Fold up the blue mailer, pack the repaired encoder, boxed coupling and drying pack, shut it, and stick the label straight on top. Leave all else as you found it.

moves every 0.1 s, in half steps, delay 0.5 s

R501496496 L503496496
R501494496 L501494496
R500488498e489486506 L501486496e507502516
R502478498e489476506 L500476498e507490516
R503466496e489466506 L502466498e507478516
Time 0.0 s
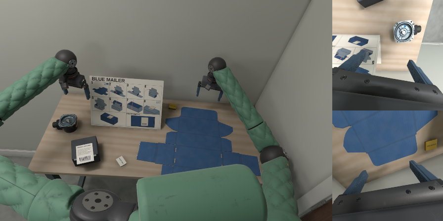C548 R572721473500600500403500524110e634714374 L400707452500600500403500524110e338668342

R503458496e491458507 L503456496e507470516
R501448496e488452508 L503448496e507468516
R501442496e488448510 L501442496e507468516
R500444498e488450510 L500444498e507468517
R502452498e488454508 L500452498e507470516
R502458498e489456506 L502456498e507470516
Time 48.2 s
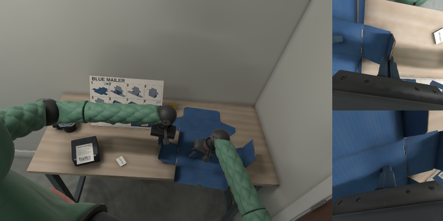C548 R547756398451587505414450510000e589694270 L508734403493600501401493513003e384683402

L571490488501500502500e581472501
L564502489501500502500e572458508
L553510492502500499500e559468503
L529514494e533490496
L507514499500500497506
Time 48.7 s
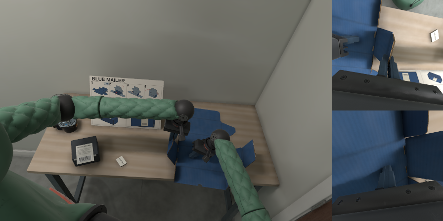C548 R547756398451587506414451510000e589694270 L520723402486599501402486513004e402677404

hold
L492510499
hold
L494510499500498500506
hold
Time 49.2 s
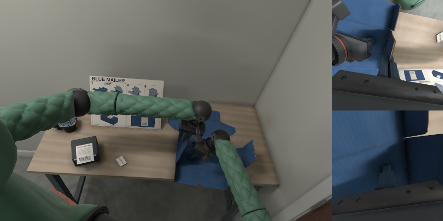C548 R547756398450587506414450510000e589694270 L535721400483598502402483513003e418669405

hold
L494510499499500498527
hold
hold
hold
L496492498
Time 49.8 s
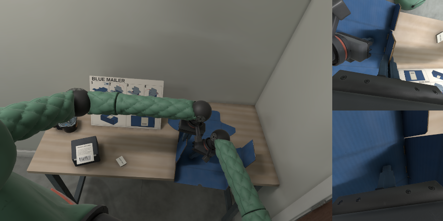C548 R547756398451587506414450510000e589694270 L535721400483598502402483512003e418669405

L484476500e499482511
L472454500e487454531
L461438503e479438543
L460434505e480428545
L471456503e489448530
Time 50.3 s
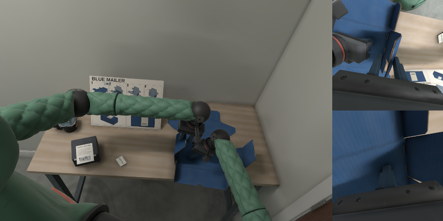C548 R547756398451587505414450510000e589694270 L535723400483599502402483512030e417670405

L490480500500500500500
hold
hold
R506484495 L497506487507500496500
R519464495 L496516473515500493500
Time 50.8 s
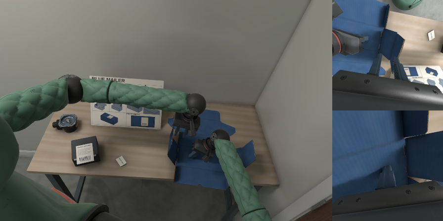C548 R547756398451587505414450510000e589694270 L527711401484599502402483512030e411659413

R533440496 L495526453525502490500
R541430500499500496528 L496530441531504487500
R553434508493500488500 L497536430537504485500
R565448522488498479500 L497540427540502483500e519520485
R574460540483496470500 L496544426542504481500e526522481
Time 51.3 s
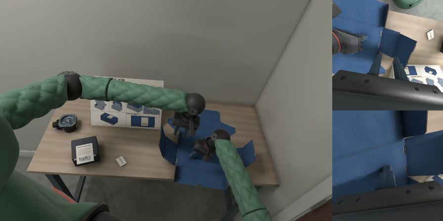C548 R547755398450587505414450510000e589694270 L527711399485599505402484512030e410656414

R582468552479496462500 L496544429542504481500e533524478
R588472557477496459500 L494546433541504484500e540526473
R596472560474496456500 L492552437544502487500e547528466
R591484560475496464500 L491552448541502490500e549528465
R581498558476496474500 L490552456539502491500e546528465
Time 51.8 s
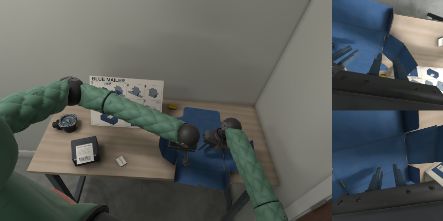C548 R561740401460592500409460512028e596686273 L527721384497594535401493511030e411661412

R567512553477496485500 L490548466536500494500e543526467
R554516546481498492500 L491540474530500496500e539522468
R537520532486500496500 L493532482522500498500e528518474
R525516524490500498500 L493524485516500497500e520512481
R509508511 L495512491
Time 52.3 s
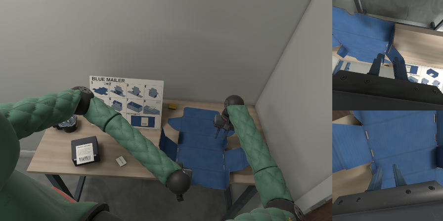C548 R582735414489598482401491513028e597674298 L526732370508577564401500512030e421667405

hold
hold
hold
R497498500
hold
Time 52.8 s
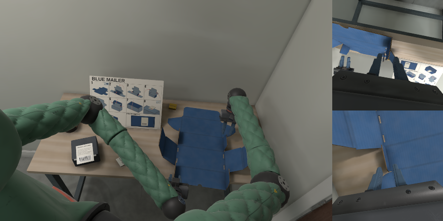C548 R595740426496594466401500513028e590669318 L525743364510558580401501512030e429673398

R497506497500500500497 L499502508500500500495
R497522490 L501512523
R496540483 L502522534
R496548480 L505528540e497496505
R498544481500500500492 L506524536503500500492
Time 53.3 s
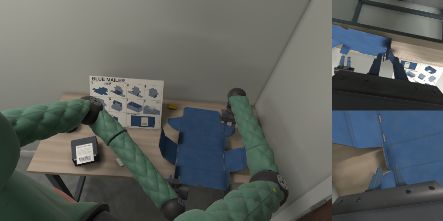C548 R596740426496594466401501512028e589669319 L525743363511558581401501512030e429673398

R497536484 L505520532
R497522490 L501514520500500500500
L499504508
hold
hold
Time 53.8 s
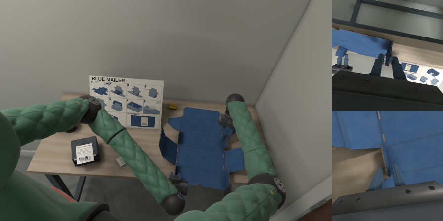C548 R596749423496594466401500512017e588672317 L526749371510557581401500512017e428673399

R497496497500500500493 L497496500500500500493
hold
R499496498500500500493 L497498500500500500493
hold
R497496500500500500496 L497498497500500500497
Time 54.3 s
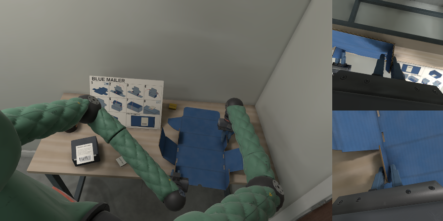C548 R596754422496594466401500512017e587674316 L527751374510557582401500512017e427673399

hold
L499496498500500500497
R497496497500500500497 L497496500500500500497
hold
hold
hold
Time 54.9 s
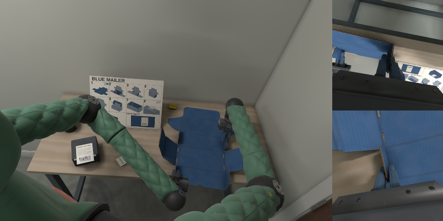C548 R596754422496594466401500512010e587674316 L527751374510557581401500512009e427673399

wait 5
R496494495504500499500 L497494500494500499500
R496490495509500498500 L497492503487500500500
R496488495516500497500 L499488506477500503500e479490515
R496484495522498498500 L499486508468498505500e472488520
R498482491529498497500 L500482513457498504500e461488525
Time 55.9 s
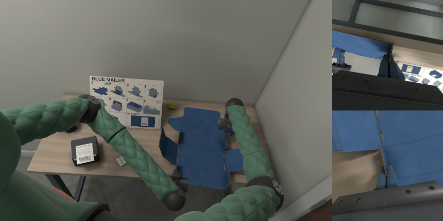C548 R596754422496594465401500512002e587674316 L527751374510557581401500513002e427673399

R497482490534498498500 L498482517448498506500e449490526
R495480488539498497500 L501482520441498507500e447492523
R496480485540498495500 L501484523437498508500e450496518
R494480484542498494500 L500486526434498508500e456500513
R494482484542498494500 L502488527437498508500
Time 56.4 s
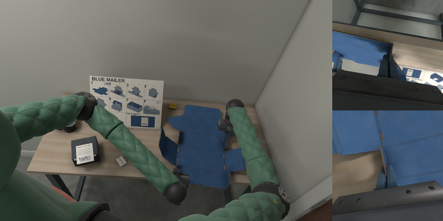C548 R596752421498597475401501513002e591675309 L527749375509569572401499513002e423671402

R496482483542498494500 L503492529438498507500
R496484483539498497500 L503496526441498507500
R496486483536496496500e510502437 L502498524445498506500
R494488484533496496500e508502444 L502500522451498507500
R494490487529498497500e504504455 L501502520458498506500
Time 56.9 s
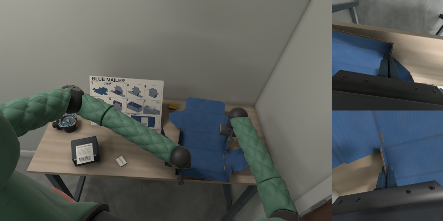C548 R595748419502600508401501513002e599677288 L527746380504596528401500514002e409669408

R494492489522498498500 L501504514470498504500
R495494491 L499502508481498502500
R495496497506498498500
R494496499502498499500
hold
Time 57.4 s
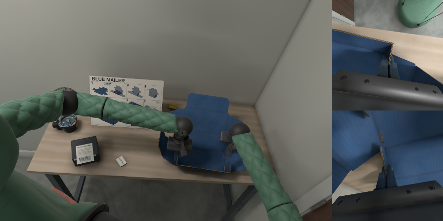C548 R595745415506591540401500513002e604677267 L528744387497597477401500513002e404672407

L499500498502500499526
hold
hold
L499500498
L497496500
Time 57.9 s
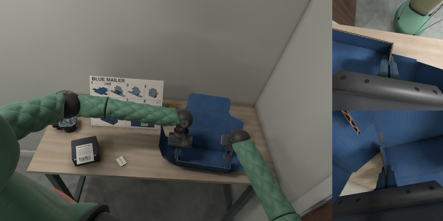C548 R595744414507587549401500513002e604677262 L528745389496593463401500513002e405674405

L498478507
L499458514
L502440524e516468516
L503436532
L505446547503500500500
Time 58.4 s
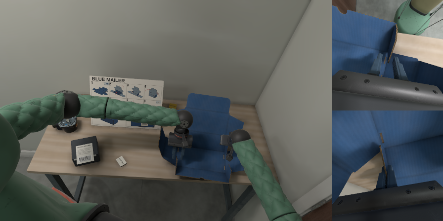C548 R595744414506587549401500512002e604677262 L529745389496593463401501513028e405674405

L504466559506500501500
L507484575507500499500
L508498582507500499500
L508506579507500499500e534480503
L507502572507500499500e534478503
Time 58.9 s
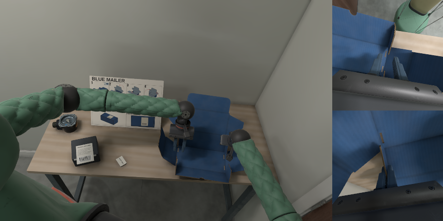C548 R595744414506587549401500513002e604677262 L529734395496593463401501513028e405669409

L506500557506500498500
L503502542504500499500
L501500523
hold
L497496500502500499500
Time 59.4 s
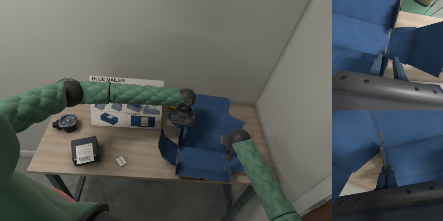C548 R595744414506587548401500512002e604677262 L532732414496595469401500513028e408663411

hold
L497500497502500499497
L498522488
L498544481503500500492
L497552477503500500492
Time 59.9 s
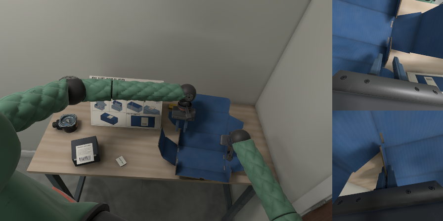C548 R595744414506587549401500512002e604677262 L533733422496596471401500513028e411661412

L498542481503502500495
L498524488
hold
hold
L496496498499500498494
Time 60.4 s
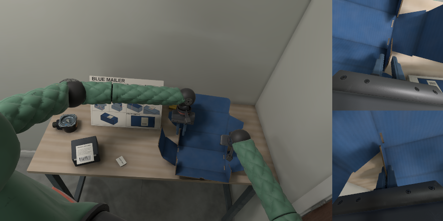C548 R595744414506587549401500513002e604677262 L533739419496596472401500513017e411663411

hold
L497496500500500500497
L499496498
L500496497502500499497
hold
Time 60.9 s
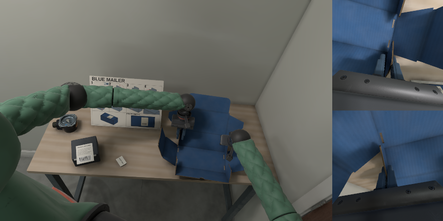C548 R595744414506587549401500513002e604677262 L533744418496596473401500513008e412666409

hold
R496498498503498500526
hold
L499496498
R497496500500500500500
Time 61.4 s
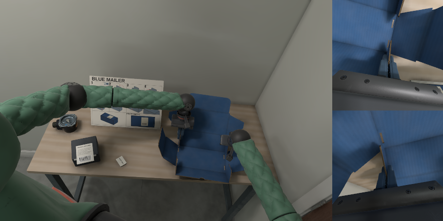C548 R595744414506587549401500513002e604677261 L533744418496596473401500513002e412666409

R497492497
R494474487
R493452472502500499500
R493436454504500499500
R492432440507500499500
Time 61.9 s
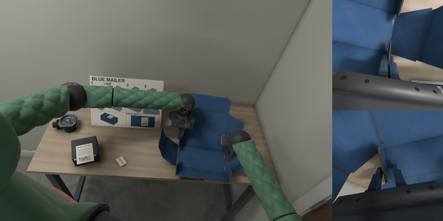C548 R595745413506587550401500512028e604677261 L533743418496596473401500514002e412666409

R489442421516500497500
R489458411523500497500e521454403
R488478406527500496500e519446401
R487484409530502496500e514446403 Le519494498
R487494415529500497500e509446417
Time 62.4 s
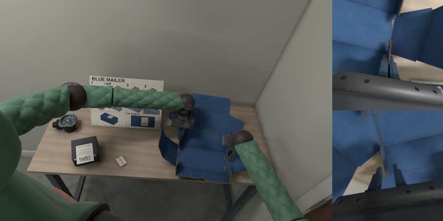C548 R594737409506586550401500512028e607673256 L533744418496596472401500514002e412666409

R488504419529500497500e507448430
R487514425527500496500e502460436
R484520427527500496500e491480442
R488520435526500497500e483498444
R489522439523500497500e473516445
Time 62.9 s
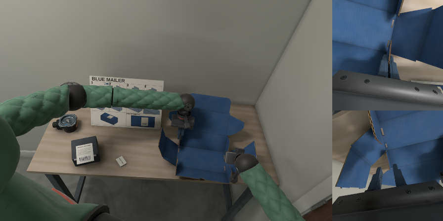C548 R592728387509574566401500513028e613659230 L533743417496596473401500513002e412666409

R491520448520500496500e464534447
R490516456517500496500
R494510471512500498500
hold
hold
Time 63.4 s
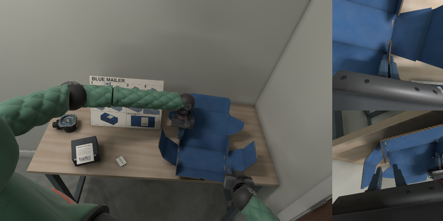C548 R589732367511555583401500513028e613649211 L533743418496596472401500513002e412665409

hold
hold
hold
R498506517500500500497
R502518537
